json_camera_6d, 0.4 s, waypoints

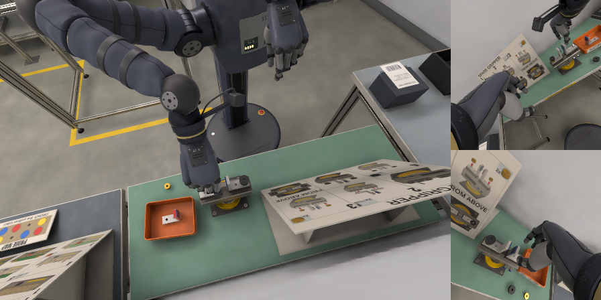R -28 73 502, 8 44 89, 23 86 -45, 20, tips 15 22 124, 15 72 125, 6 43 74, -10 40 65, -21 39 60. L 120 -199 503, 8 44 90, -23 -87 44, 19, tips 15 -23 124, 15 -71 125, 7 -43 74, -10 -41 66, -22 -39 59. Camera 668, -8 -44 -90
{"right": {"position": [-0.028, 0.073, 0.502], "rotation": [0.969, -0.243, 0.033, 0.232, 0.865, -0.445], "gripper": 0.020, "thumb": [0.015, 0.022, 0.124], "index": [0.015, 0.072, 0.125], "middle": [0.006, 0.043, 0.074], "ring": [-0.010, 0.040, 0.065], "little": [-0.021, 0.039, 0.060]}, "left": {"position": [0.120, -0.199, 0.503], "rotation": [-0.970, 0.242, -0.029, -0.230, -0.867, 0.442], "gripper": 0.019, "thumb": [0.015, -0.023, 0.124], "index": [0.015, -0.071, 0.125], "middle": [0.007, -0.043, 0.074], "ring": [-0.010, -0.041, 0.066], "little": [-0.022, -0.039, 0.059]}}

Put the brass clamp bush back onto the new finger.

{"right": {"position": [-0.028, 0.072, 0.500], "rotation": [0.969, -0.247, 0.032, 0.235, 0.865, -0.443], "gripper": 0.021, "thumb": [0.015, 0.021, 0.124], "index": [0.015, 0.072, 0.125], "middle": [0.006, 0.043, 0.075], "ring": [-0.010, 0.040, 0.065], "little": [-0.021, 0.039, 0.060]}, "left": {"position": [0.120, -0.198, 0.503], "rotation": [-0.970, 0.242, -0.029, -0.230, -0.867, 0.442], "gripper": 0.019, "thumb": [0.015, -0.023, 0.124], "index": [0.015, -0.071, 0.125], "middle": [0.007, -0.043, 0.073], "ring": [-0.010, -0.041, 0.066], "little": [-0.021, -0.039, 0.059]}}
